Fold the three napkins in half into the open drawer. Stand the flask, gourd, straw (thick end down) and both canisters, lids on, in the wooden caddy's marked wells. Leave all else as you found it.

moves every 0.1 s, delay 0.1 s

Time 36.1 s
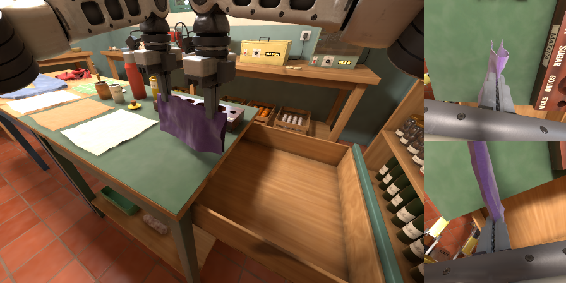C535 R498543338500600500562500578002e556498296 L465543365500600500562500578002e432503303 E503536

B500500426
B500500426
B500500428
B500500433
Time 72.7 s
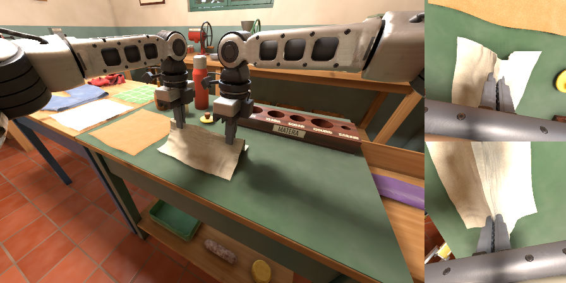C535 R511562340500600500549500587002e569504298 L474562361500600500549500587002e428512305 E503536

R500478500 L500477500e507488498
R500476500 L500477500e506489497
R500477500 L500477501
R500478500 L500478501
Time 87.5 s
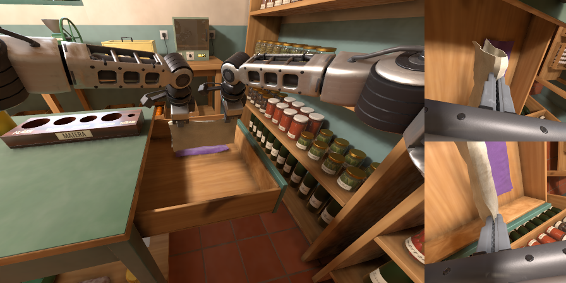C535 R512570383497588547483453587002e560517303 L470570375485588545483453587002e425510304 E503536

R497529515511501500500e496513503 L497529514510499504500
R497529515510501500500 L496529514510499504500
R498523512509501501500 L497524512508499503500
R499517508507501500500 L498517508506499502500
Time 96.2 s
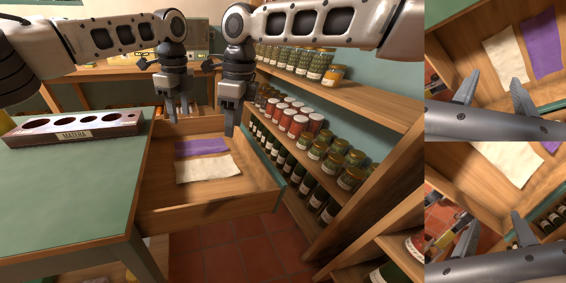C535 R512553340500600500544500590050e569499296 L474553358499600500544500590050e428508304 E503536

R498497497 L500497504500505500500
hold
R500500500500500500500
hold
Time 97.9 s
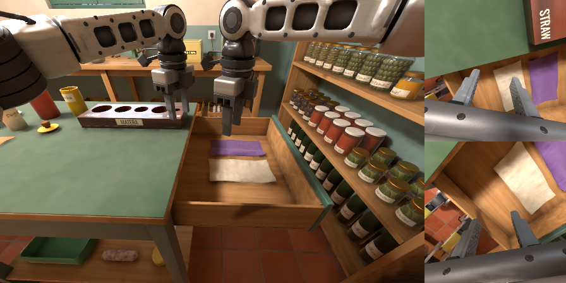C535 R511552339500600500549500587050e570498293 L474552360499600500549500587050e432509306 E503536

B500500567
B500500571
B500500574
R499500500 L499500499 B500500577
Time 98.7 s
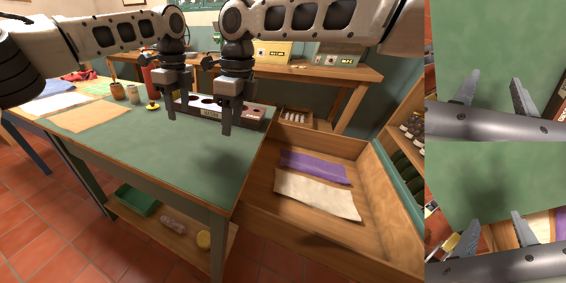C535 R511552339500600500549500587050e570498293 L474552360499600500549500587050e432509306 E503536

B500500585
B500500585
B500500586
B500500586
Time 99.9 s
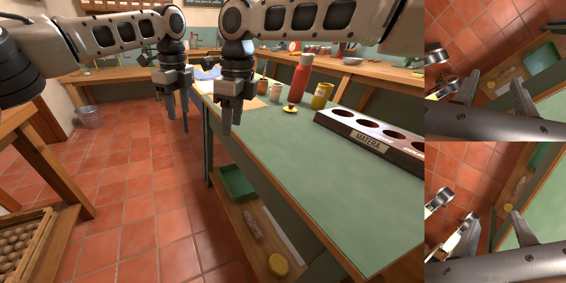C535 R511552339500600500549500587050e570498293 L474552360499600500549500587050e432509306 E503536

B500500562
L501500500 B500500558
R501500500 B500500553
B500500547
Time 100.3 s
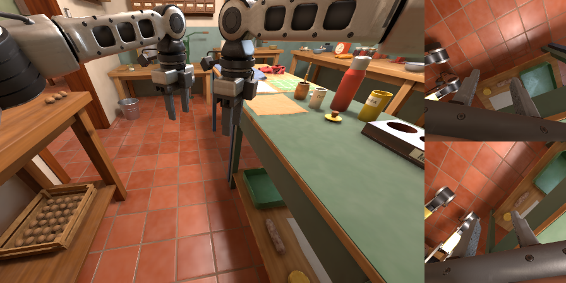C535 R511552339500600500549500587050e569498294 L474552360499600500549500587050e431509306 E503536

B500500542
B500500537
B500500532
L501500500 B500500526
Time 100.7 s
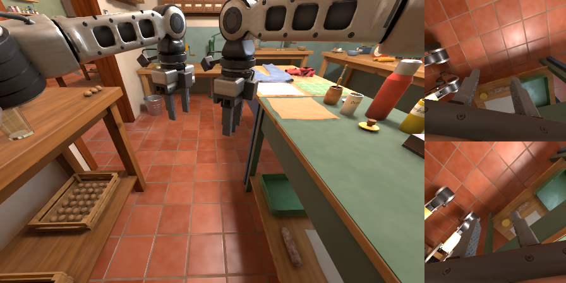C535 R511552339500600500549500587050e569498294 L474552360499600500549500587050e431509305 E503536

R501500499 B500500519
B500500513
L501500501 B500500507
B501500503
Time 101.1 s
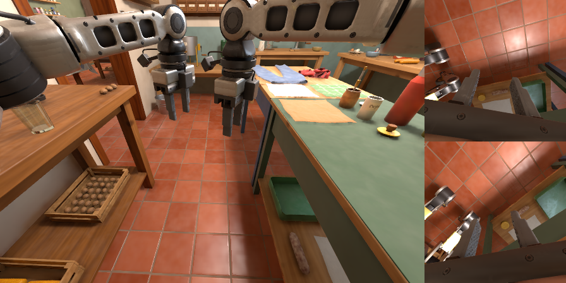C535 R511552339500600500549500587050e569498295 L474552360499600500549500587050e430509305 E503536

B506500500
L500500500 B514500500
B522500500
B529500500
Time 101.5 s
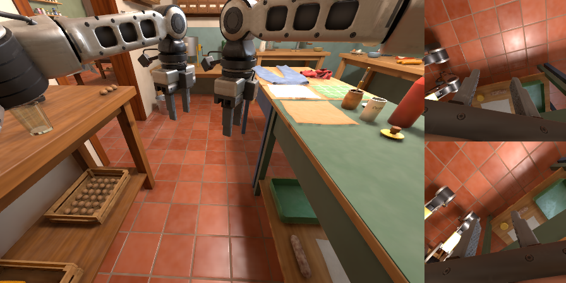C535 R511552339500600500549500587050e568498294 L474552360499600500549500587050e430509303 E503536

B535500500
B542500500
B548500500
B553500500
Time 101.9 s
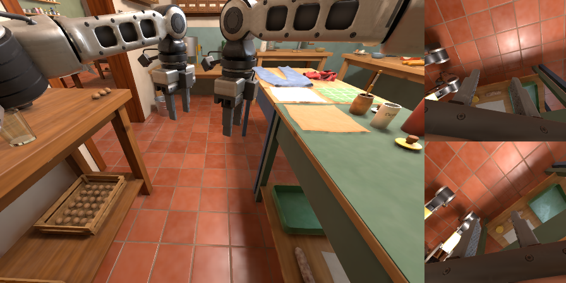C535 R511552339500600500549500587050e568498292 L474552360499600500549500587050e430509302 E503536

B558500500
B563500500
B566500500
B568500500
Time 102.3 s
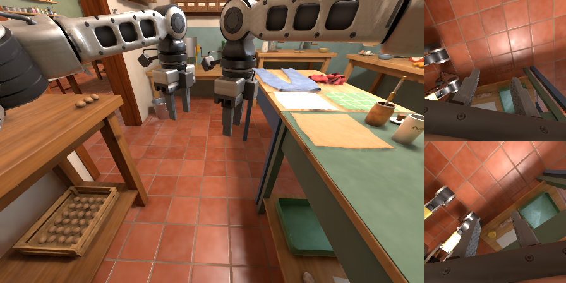C535 R511552339500600500549500587050e568498291 L474552360499600500549500587050e430509301 E503536

B570500500
B572500500
B572500500
B571500500
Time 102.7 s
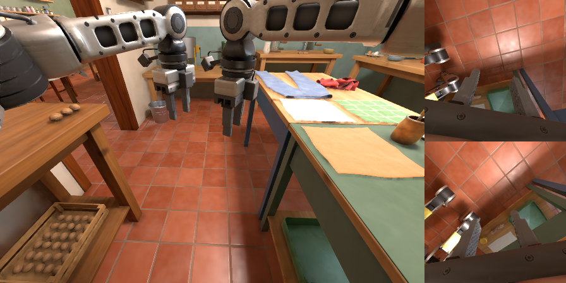C535 R511552339500600500549500587050e568498291 L474552360499600500549500587050e430509300 E503536

B570500500
B568500500
B565500500
B561500500
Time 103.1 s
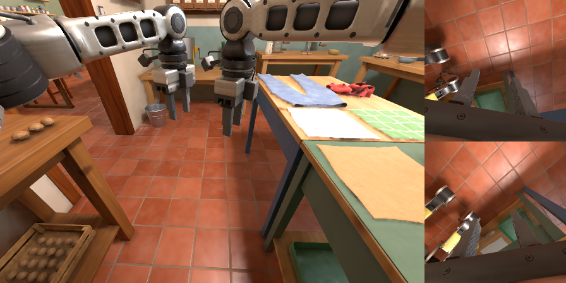C535 R511552339500600500549500587050e568498291 L474552360499600500549500587050e430509301 E503536

B557500500
B552500500
B547500500
B541500500
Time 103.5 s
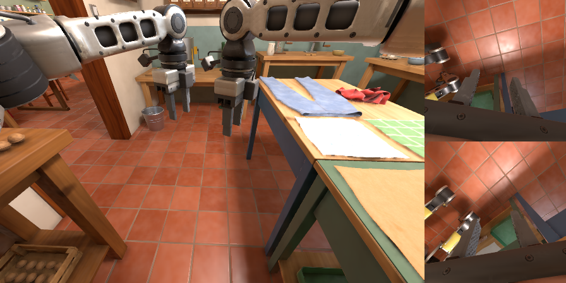C535 R511552339500600500549500587050e568498292 L474552360499600500549500587050e430509302 E503536

B534500500
B526500500
B519500500
B512500500
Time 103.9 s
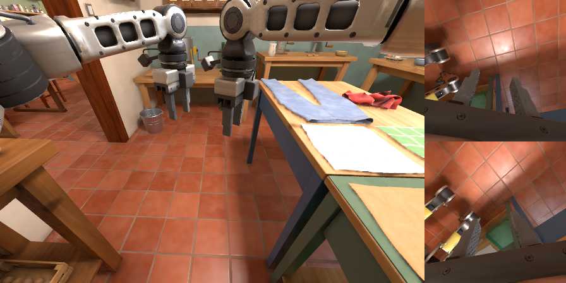C535 R511552339500600500549500587050e568498294 L474552360499600500549500587050e430509303 E503536

B505500499
B501500495
B500500488
B500500479
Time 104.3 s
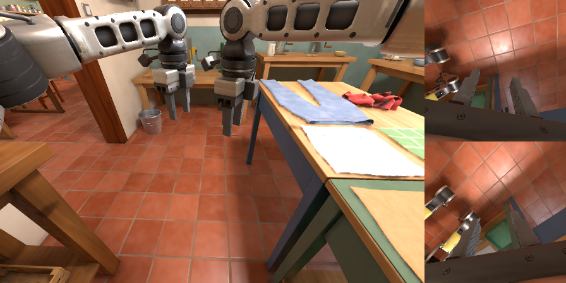C535 R511552339500600500549500587050e568498295 L474552360499600500549500587050e430509304 E503536

R501500501 L501500500 B500500470
B500500461
R501500500 L501500500 B500500453
B500500446
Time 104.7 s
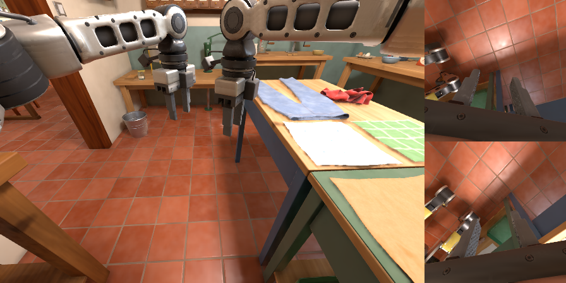C535 R511552339500600500549500587050e567498296 L475552360499600500549500587050e429509303 E503536

R501500500 L501500500 B500500440
B500500434
L501500500500501500500 B501500429
B501500424
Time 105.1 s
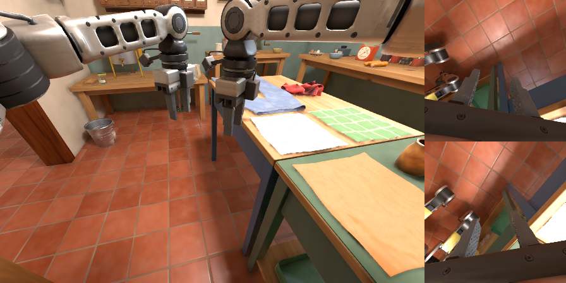C535 R512552339500600500549500587050e567498297 L475552360499600500549500587050e428509303 E503536

B500500421
R501500499500501500500 B499500419
B500500418
B500500418
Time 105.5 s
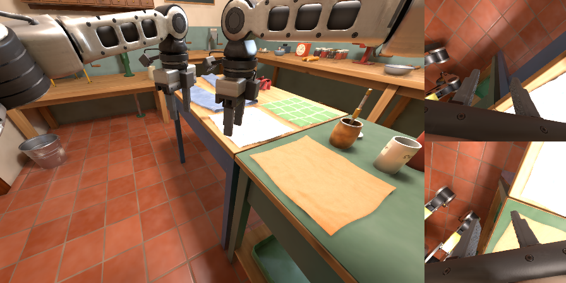C535 R512552339500600500550500587050e567498297 L475552360499600500550501587050e428509302 E503536

B500500419
B500500421
B500500423
B500500427
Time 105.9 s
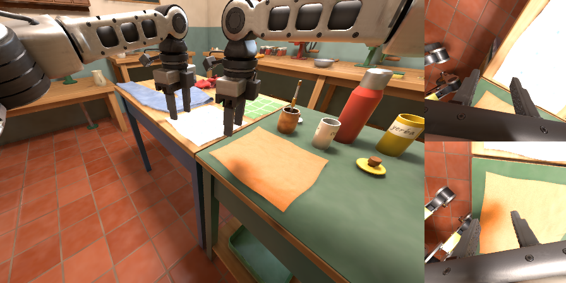C535 R512552339500600500550500586050e567498297 L475552360499600500550501587050e428509302 E503536

B500500431
R499500500 B500500437
B500500443
B500500450
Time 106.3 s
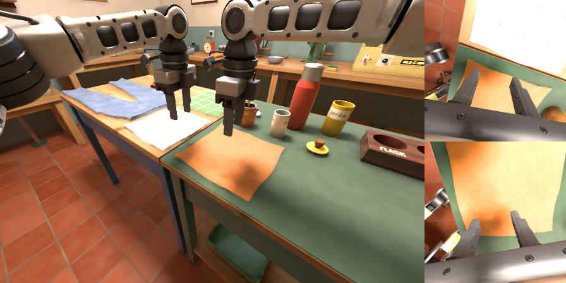C535 R512552339500600500550500587050e567498296 L475552360499600500550501587050e429509303 E503536

L499500500 B500500457
B500500465
R499500500 L499500500 B500500474
R499500500500499500500 B500500483
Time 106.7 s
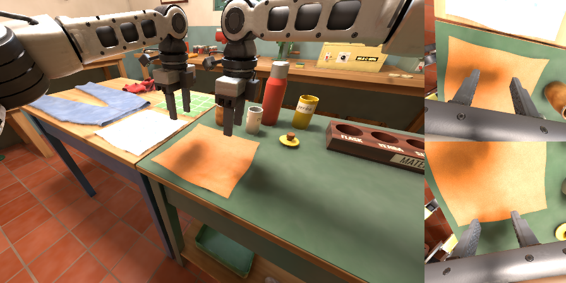C535 R512552339500600500550500586050e568498296 L475552360499600500550500587050e430509304 E503536

R498500500 L498500500500499499500 B500500492
hold
L499500500500500500500
hold
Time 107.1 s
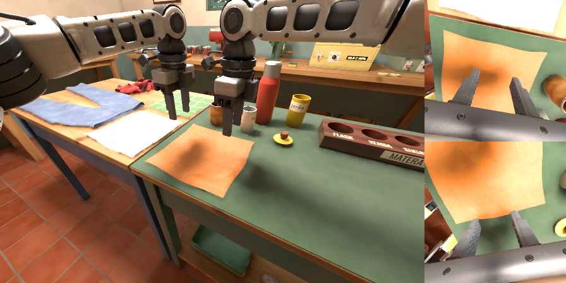C535 R511552339500600500549500587050e569498295 L474552360500600500549500587050e430509304 E503536

hold
hold
R500506499 L500506499
R500513499 L500513499
R501521498 L500521499
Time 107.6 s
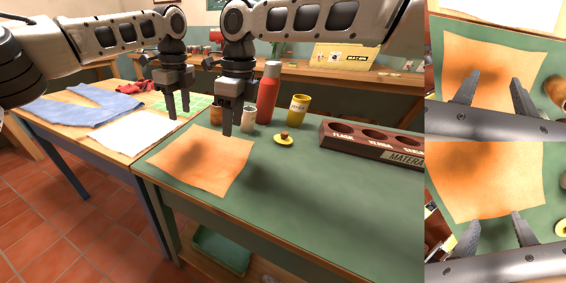C535 R511553339500600500549500587050e569499295 L474553360499600500550500587050e429509305 E503536

R501525497 L501525498
R501527498 L501528498
R501528498e502508504 L501528498500500499500
R500528499 L500528499
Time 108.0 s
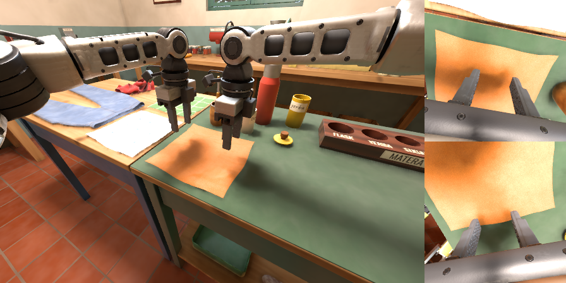C535 R511563338500600500549500587050e571503297 L475563359499600500550500587050e427514305 E503536

R500527499 L500527499
R500523500 L500523500
R500516500 L500515500e500504501
R500508500 L500507500
